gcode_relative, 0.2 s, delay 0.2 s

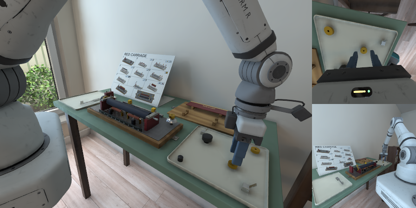R 538 -282 49, 0 1 -100, -84 -54 0, 38. Base. Camera 179 -402 307, 55 75 -37, 81 -58 4

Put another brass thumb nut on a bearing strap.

G91 G1 X0.1 Y0.9 Z-10.0
